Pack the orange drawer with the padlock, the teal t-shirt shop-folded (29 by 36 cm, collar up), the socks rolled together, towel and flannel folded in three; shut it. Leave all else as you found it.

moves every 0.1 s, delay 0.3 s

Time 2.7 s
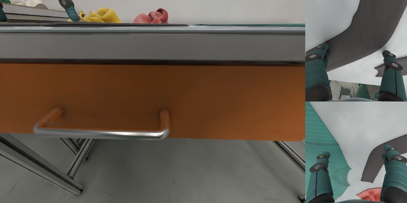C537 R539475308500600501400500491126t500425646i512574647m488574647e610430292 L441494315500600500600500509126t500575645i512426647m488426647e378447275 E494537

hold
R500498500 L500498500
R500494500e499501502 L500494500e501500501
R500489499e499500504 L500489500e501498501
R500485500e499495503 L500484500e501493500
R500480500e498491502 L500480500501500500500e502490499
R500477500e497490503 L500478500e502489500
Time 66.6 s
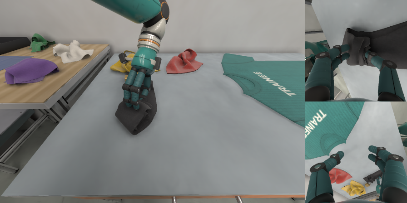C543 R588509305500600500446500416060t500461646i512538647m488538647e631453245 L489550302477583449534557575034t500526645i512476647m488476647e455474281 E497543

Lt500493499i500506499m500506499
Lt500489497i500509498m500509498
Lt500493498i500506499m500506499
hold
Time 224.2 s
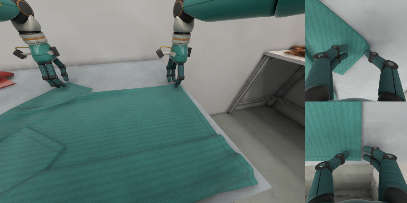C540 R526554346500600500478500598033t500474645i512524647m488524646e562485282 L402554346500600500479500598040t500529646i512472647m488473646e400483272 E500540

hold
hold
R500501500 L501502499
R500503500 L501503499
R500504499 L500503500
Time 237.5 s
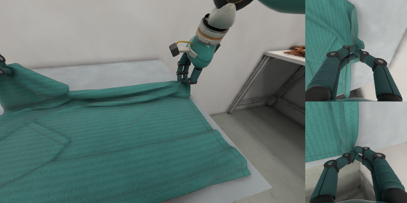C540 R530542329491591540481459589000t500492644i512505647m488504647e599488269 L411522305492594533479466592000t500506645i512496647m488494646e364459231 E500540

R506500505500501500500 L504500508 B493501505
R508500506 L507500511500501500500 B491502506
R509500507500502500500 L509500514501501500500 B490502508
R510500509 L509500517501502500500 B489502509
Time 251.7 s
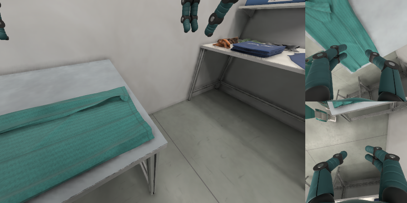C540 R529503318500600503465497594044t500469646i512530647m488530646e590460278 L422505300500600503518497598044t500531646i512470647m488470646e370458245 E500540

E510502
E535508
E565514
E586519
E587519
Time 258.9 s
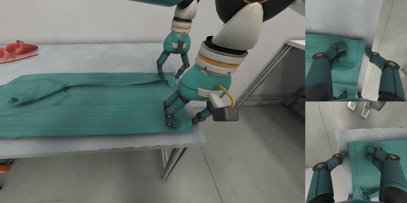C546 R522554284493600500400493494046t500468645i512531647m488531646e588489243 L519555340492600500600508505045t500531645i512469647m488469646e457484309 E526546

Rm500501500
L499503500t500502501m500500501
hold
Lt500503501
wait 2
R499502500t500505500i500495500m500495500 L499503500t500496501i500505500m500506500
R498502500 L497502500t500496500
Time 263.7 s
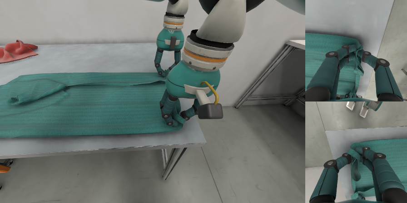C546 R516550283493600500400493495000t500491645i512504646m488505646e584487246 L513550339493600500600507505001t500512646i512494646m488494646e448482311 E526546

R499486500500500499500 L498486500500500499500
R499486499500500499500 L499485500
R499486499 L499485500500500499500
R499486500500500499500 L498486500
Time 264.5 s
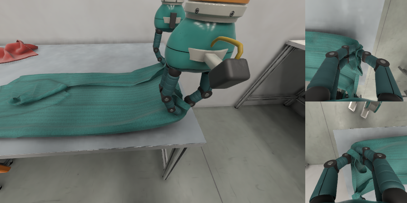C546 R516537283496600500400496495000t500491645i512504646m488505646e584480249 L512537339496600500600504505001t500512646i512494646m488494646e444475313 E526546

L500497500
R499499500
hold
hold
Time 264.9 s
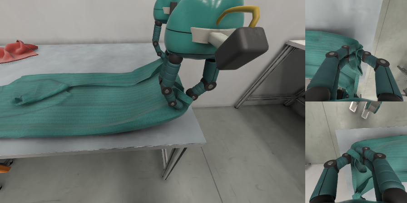C546 R515534283498600500400498495000t500491645i512504646m488505646e583478250 L512533339497600500600503505001t500512646i512494646m488494646e443474313 E526546

L500501500500500499500
hold
hold
hold
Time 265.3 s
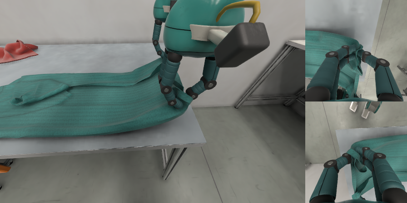C546 R515533283498600500400498495000t500491645i512504646m488505646e583478250 L512533339497600500600503505001t500512646i512494646m488494646e443474313 E526546

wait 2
R500497500 L500497500
R500493500 L500493500
R500488500 L500488500
R500485499 L499485500
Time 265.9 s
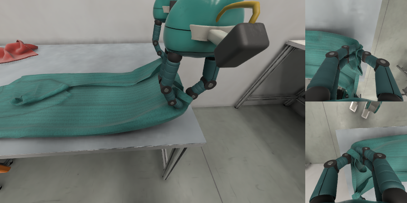C546 R515533283498600500400498495000t500491645i512504646m488505646e583478250 L512532339497600500600503505001t500512646i512494646m488494646e443474313 E526546

R500482499 L499482500500500499500
R499481500500500499500 L499481500
R499480500 L499481500
R498481500 L499481499
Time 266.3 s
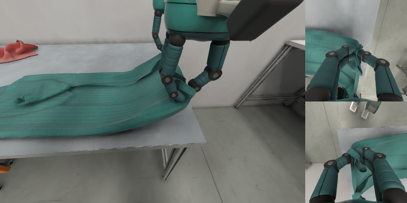C546 R515527283498600500400498495000t500491645i512504646m488505646e583475251 L512527339498600500600502505001t500512646i512494646m488494646e442471314 E526546

R498480500 L498480500499500499500
R498480500 L498480500
R498481499500500499500 L498481500
R498481500 L498481500
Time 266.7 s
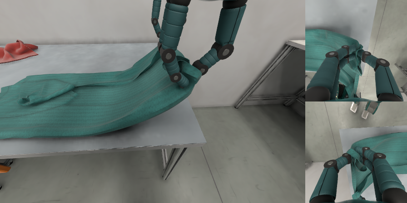C546 R514518283498600500400498495000t500491645i512504646m488505646e582470252 L511518339499600500600501506001t500512646i512494646m488494646e441467314 E526546

R498481500e498479503 L498481499500500499500
R498480500e499472502 L498480499
R498479500500500499500e497476502 L497479500500500499500
R497479499e495482502 L497479500500500499500
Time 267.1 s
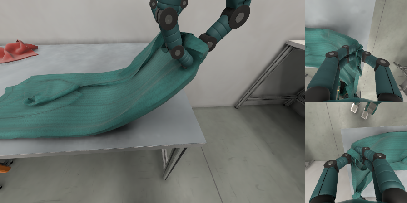C546 R513509283499600500400499495000t500491645i512504646m488505646e581463254 L510509339500600499600500506001t500512646i512494646m488494646e440462315 E526546

R497478499500500499500e495478501 L498479500500500499500
R497476500e495472500 L498476501e496480499
R497475500500500499500e493475500 L496475500500500499500e495478499
R496476500499500498500e492480501 L496475500e495480498
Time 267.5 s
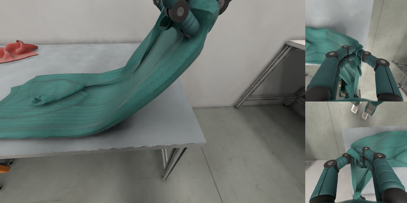C546 R512500283501600500400501495000t500491645i512504646m488505646e580453254 L509500339502600500600498506001t500512646i512494646m488494646e439458315 E526546

R495477501e492477500 L496477500500500499500e495480498
R495479501500500499500e493474498 L495479501500500498500e494484498
R495482500e492480498 L494483501
R494486500500500498500 L494486500500500499500
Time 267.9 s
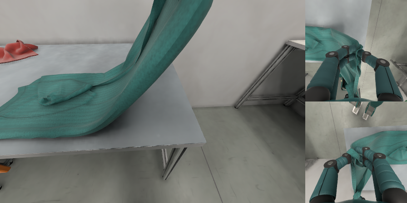C546 R510488283503600500400503495000t500491645i512504646m488505646e576442254 L507488339504600500600497506001t500512646i512494646m488494646e437448314 E526546

R493493500500500498500 L493492500500500499500
R492498500500500498500 L491497500500500498500
R489500500501500498500 L488500500500500497500
R484501500501500497500 L485501500500500497500
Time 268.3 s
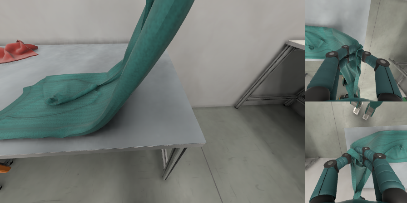C546 R508483283505600500400505495000t500491645i512504646m488505646e572436254 L504483340506600500600494506001t500512646i512494646m488494646e434445313 E526546

R480503499500500497500 L481503499500500497500
R479504499500500497500 L478504499501500497500
R478504499500500497500 L477504499501500498500
R477504499500500497500 L477504499500500498500
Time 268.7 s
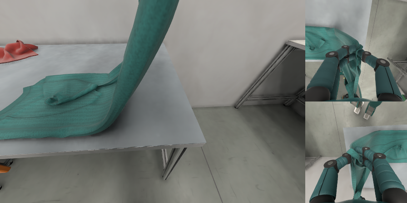C546 R500484283509600500401509495000t500491645i512504646m488505646e565435256 L497484339510599500599490506000t500512646i512494646m488494646e426446313 E526546

R477505499501500498500 L478505499500500497500
R478506498501500498500 L479505499500500497500
R480506498500500497500 L480506500500500497500
R482507499500500497500 L482507500
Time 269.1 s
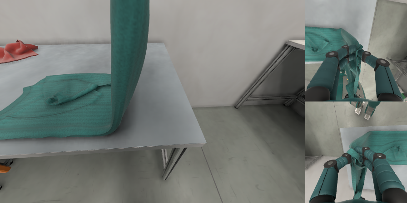C546 R491486283513599501401513495000t500491645i512504646m488505646e554434259 L488486339514599501599486506000t500512646i512494646m488494646e414448310 E526546

R483508500500500498500 L483508499500501498500
R483509500501500498500 L484509499500500497500
R484511499501500498500 L484511500500500497500
R484512499500500497500 L483512500500500497500
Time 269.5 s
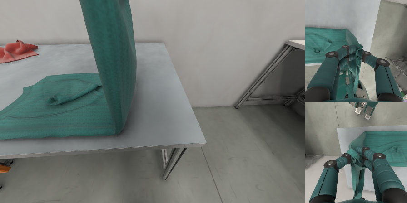C546 R484489283517599500402517495000t500491645i512504646m488505646e544435260 L481489339517598501598483505000t500512646i512494646m488494646e404449307 E526546

R484513499500501497500 L484513500500500497500
R484514499500500498500 L485513500
R486514499500500498500e482503499 L487514499500500498500
R488513500501500498500 L488513499500500497500
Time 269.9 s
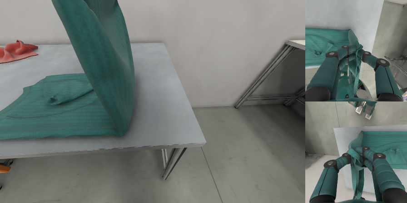C546 R476494282522598501402522495000t500491645i512504646m488505646e535437260 L473495339522597501597478505000t500512646i512494646m488494646e396451302 E526546

R491510500 L490510500
R494507500500500499500 L493506500
R497504499 L498504500
hold
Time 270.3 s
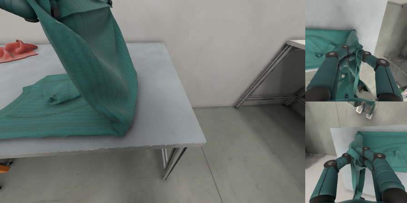C546 R471499282524597501403524495000t500491645i512504646m488505646e528439259 L468499339525597501597475505000t500512646i512494646m488494646e390451299 E526546

R500500500
hold
hold
hold
hold
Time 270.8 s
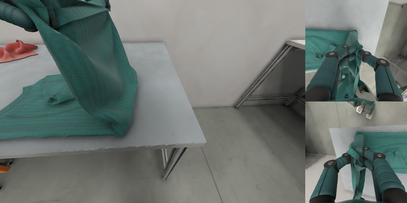C546 R470500282524597501403524495000t500491645i512504646m488505646e527439259 L467500339525597501597475505000t500512646i512494646m488494646e389451298 E526546

hold
L500500500500500499500
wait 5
R501500500
R502500500 L501500500 B499501500
R503500500 L503500500 B499502501
R503500500 L504500500 B499503501
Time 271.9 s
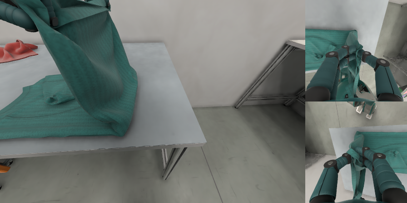C546 R470500282524597501403524495000t500491645i512504646m488505646e527439259 L467500339526597501597474505000t500512646i512494646m488494646e389451298 E526546

R504500500 L505500500 B498504501
R506500500 L507500500 B498505501
R507500500500501500500 L508500500 B497506502
R508500500 L509500501500501500500 B497507502
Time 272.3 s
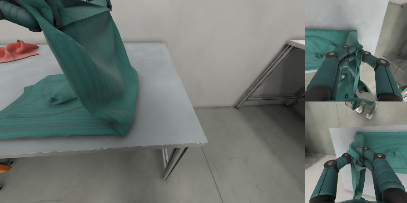C546 R472500282524597501403524495000t500491645i512504646m488505646e529439260 L469500339526597501597474505000t500512646i512494646m488494646e390452299 E526546

R509500500 L510500500 B496507502
R511500501 L511500501 B496508502
R512500500 L512500500 B496509502
R512499500500501500500 L513500500 B496510503
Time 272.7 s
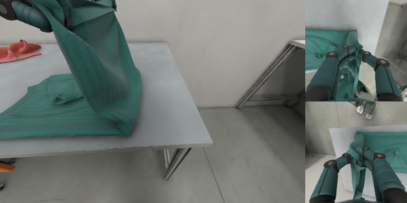C546 R475500282524597501403524496000t500491645i512504646m488505646e532439260 L473500339525597501597475505000t500512646i512494646m488494646e393453301 E526546

R513500500 L514500501500501500500 B495510503
R514500500500501499500 L515500500 B494511503
R515500500 L517500499 B494512503
R516500500 L517499500 B494512503
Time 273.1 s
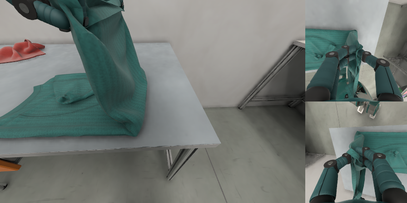C546 R480500282524597501403524497000t500491645i512504646m488505646e538439261 L478500339525597500597475504000t500512646i512494646m488494646e397454304 E526546

R516500500500501500500 L518500501500501500500 B494513504
R517500500 L519501500 B494513504
R518499500499501500500 L519500500500501499500 B494514504
R518500500e517497497 L519499500 B493514504
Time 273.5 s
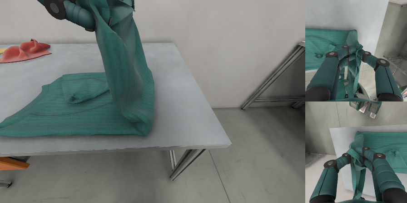C546 R488500282525597501403525498000t500491645i512504646m488505646e545439261 L487500339525597500597475503000t500512646i512494646m488494646e404456308 E526546

R518500500500501500500 L520500500501501500500 B493514504
R519499499 L520500499 B493515504
R520500499500501500500 L521501499500501500500 B493515504
R519500500 L521500500 B493515504
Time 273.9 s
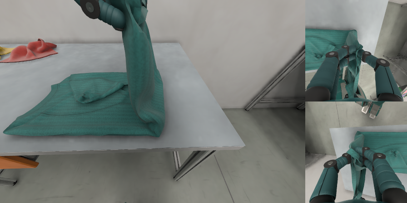C546 R495500282524597500403524499000t500491645i512504646m488505646e552438260 L494500339526597500597474502000t500512646i512494646m488494646e411457310 E526546

R519500500500501499500 L521499500 B493515504
R520500500 L521499499500501500500 B492515504
R520500499500501500500 L521500499 B492515504
R519500499 L522500499500501499500 B493516504
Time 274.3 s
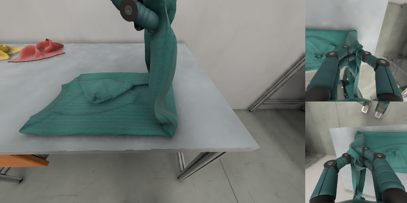C546 R505500282525597500403525500000t500491645i512504646m488505646e561439259 L505500338525597500597475501000t500512646i512494646m488494646e420458313 E526546

R519499500500501500500 L522500500 B493516504
R519500500 L520501500 B493515504
R519500499500501500500 L520500499500501500500 B493514504
R519500498 L521499498 B493514504
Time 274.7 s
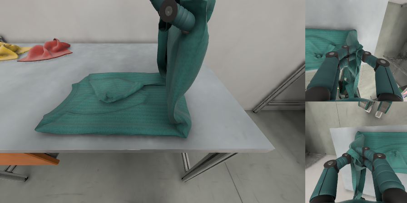C546 R513500281524597500403524501000t500491645i512504646m488505646e569439256 L514501338526597499597474499000t500512646i512494646m488494646e429458314 E526546

R518500499500501500500 L520500498 B493514504
R517500500 L519500499500501500500 B493514504
R516500499499501499500 L518500500 B494513504
R516500498 L517500499 B494513504
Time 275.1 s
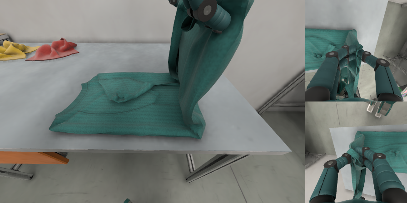C546 R522500281524597500403524502000t500491645i512504646m488505646e576439254 L523501337525597499597475498000t500512646i512494646m488494646e438458315 E526546

R516500499500501500500e513497493 L517499499501501499500 B494512503
R515500499 L516500499 B495512503
R514499499500501500500 L515500499 B495511503
R513499500 L515499499 B495510503
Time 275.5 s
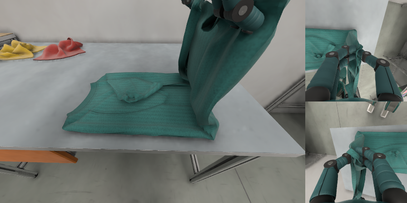C546 R528500280525597499403525503000t500491645i512504646m488505646e581439251 L530501337525597499597475497000t500512646i512494646m488494646e445458314 E526546

R512500499 L514500499500501500500 B495509503
R512500498 L513500498 B496509502
R511500499500501500500 L511500499 B496508502
R509500500 L509500500500500500500 B497507502
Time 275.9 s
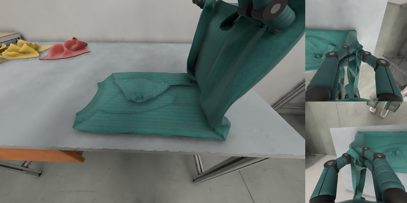C546 R534500280525597499403525504000t500491645i512504646m488505646e586439248 L537500336526597499597474496000t500512646i512494646m488494646e451457313 E526546

R508500500 L509500499 B497507502
R507500500 L508500499 B497506501
R505500499 L506500500 B498505501
R504500499 L505500500 B498503501
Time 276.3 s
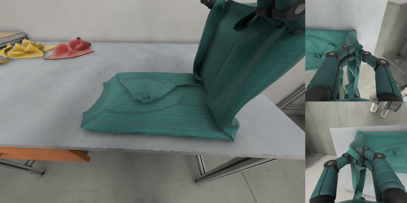C546 R538500279524597498403525505000t500491645i512504646m488505646e590439246 L541500336525597499597475495000t500512646i512494646m488494646e456457313 E526546

R504500500 L505500500 B499502501
R503500500 B499502501
R502500500
L500500500
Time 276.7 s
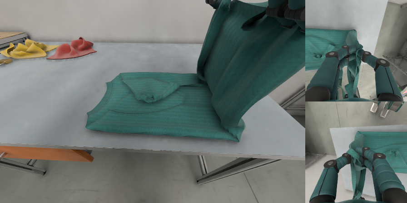C546 R541500279524597498403525505000t500491645i512504646m488505646e592439245 L544500336525597499597475495000t500512646i512494646m488494646e459457312 E526546

hold
hold
hold
hold
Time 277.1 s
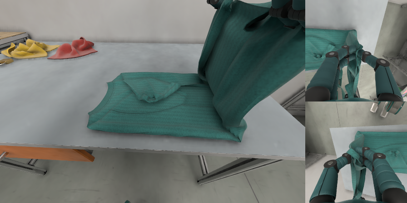C546 R541500279525597498403525505000t500491645i512504646m488505646e592439244 L544500335525597499597475495000t500512646i512494646m488494646e460456312 E526546

hold
hold
hold
hold
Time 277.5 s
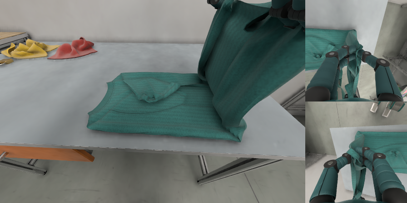C546 R541500279525597498403525505000t500491645i512504646m488505646e592439244 L544500335525597499597475495000t500512646i512494646m488494646e459456312 E526546

R500498500 L499498500
R499495500500500501500 L499495500500500501500
R498492500 L499491500
R498489500500500501500 L498490500500500502500
R497488500500500502500 L497488501500500502500
R497487501500500502500 L497487501500500502500
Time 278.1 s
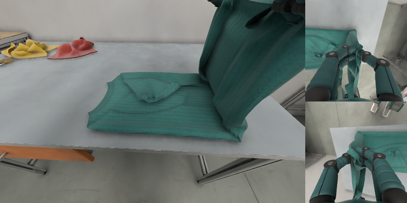C546 R541498279524597498403524505000t500491645i512504646m488505646e592438244 L544498335524597499597476495000t500512646i512494646m488494646e460455312 E526546

R498487501500500502500 L498487500500500502500
R498487500500500502500 L498487500500500502500
R498486500500500502500 L498487500500501502500
R497486500500500502500 L497486500500501502500
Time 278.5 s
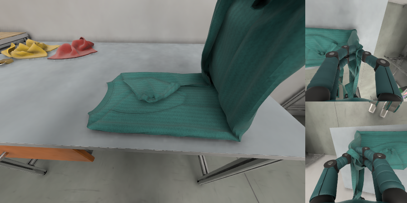C546 R540493279521598499402521505000t500491645i512504646m488505646e592436243 L543493336521598499598479496000t500512646i512494646m488494646e461451311 E526546

R497487500500500502500 L497487501500500502500
R497487501500500502500 L497487501500500502500
R498488501e499490497 L497488500500500502500
R498489501500500501500e498486495 L498488500501500502500
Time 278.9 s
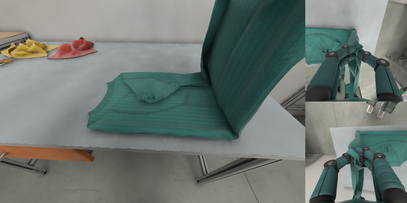C546 R538486279517598499402517505000t500491645i512504646m488505646e592434242 L541486336518598499598482495000t500512646i512494646m488494646e463448310 E526546

R498491500500500501500e499488495 L498491501501500502500
R498494500501500501500e499490496 L499494501
R499498500500500501500 L500498500
L500498500
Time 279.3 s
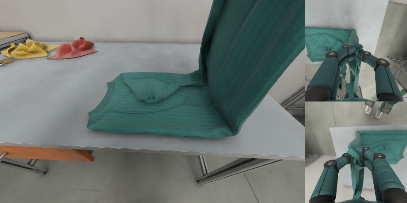C546 R537482280516599499401516505000t500491645i512504646m488505646e591429241 L540482336516599500599484495000t500512646i512494646m488494646e464444309 E526546

hold
hold
hold
hold
hold
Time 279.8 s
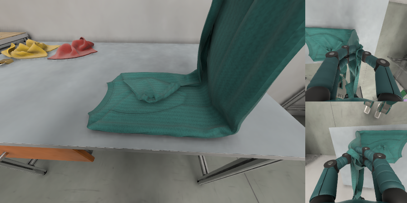C546 R537481280515599499401515505000t500491645i512504646m488505646e591428240 L540481336515599500599485495000t500512646i512494646m488494646e465444309 E526546

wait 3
R497500500 L497500500
R494500500500500499500 L494500500
R490500501 L489500501500500499500
R487500501500500499500 L486500501
R485500500500500499500 L484500501499500499500
R483500500500500499500 L484500500499500499500
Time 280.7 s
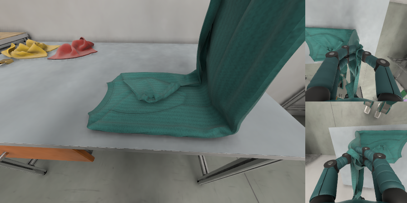C546 R535481280516599499401516505000t500491645i512504646m488505646e589428242 L538481336516599500599484495000t500512646i512494646m488494646e461444310 E526546

R483500501500500498500 L484501501500500498500
R484501501 L483501501
R484501500500500499500 L483501501
R484501500500500499500 L484500500499500499500
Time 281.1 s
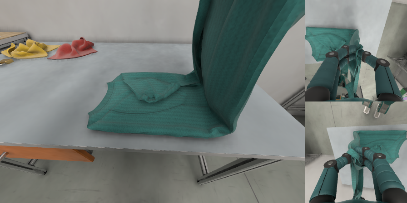C546 R527481280518598499402518505000t500491645i512504646m488505646e582427246 L530482337518598499598482495000t500512646i512494646m488494646e453446312 E526546

R485501500500500499500 L485501500
R485501501500500499500 L484501501500500499500
R485502501500500498500 L484502501500500498500
R485503500 L484503501
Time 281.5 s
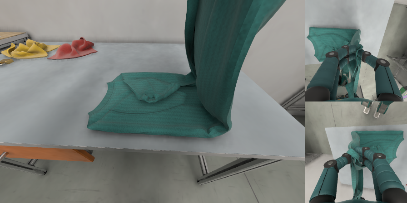C546 R520482281520598499402520505000t500491645i512504646m488505646e576426249 L523482337519598498598481495000t500512646i512494646m488494646e445447313 E526546

R484504500500500499500 L485504501500500499500
R485505500500500499500e484497505 L485506501500500499500
R485507501 L485507501500500499500
R485508501500500499500 L485508500500500498500
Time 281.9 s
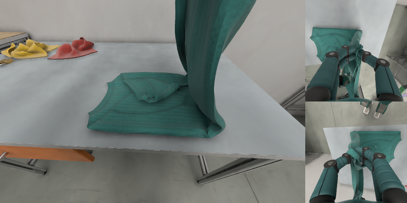C546 R513483281522598499403522505000t500491645i512504646m488505646e569426252 L516484337522598499598478495000t500512646i512494646m488494646e437448314 E526546

R485508500501500498500 L486508500
R485509500m500481490 L486509501500500499500
R486510500500500499500 L486509501500500499500
R487510501 L486509501499500499500
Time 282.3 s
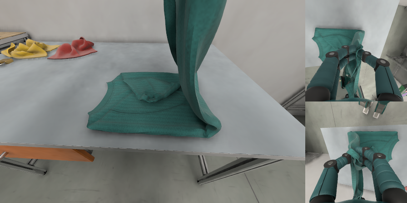C546 R507487281524597499403524505000t500491645i512504646m488505646e562426254 L510487338524597499597476495000t500512646i512494646m488494646e429451314 E526546

R487510501500500499500 L486510501499500498500
R487510500500500498500 L486510501
R486509500 L487509500500500499500
R487509500500500499500 L488509500
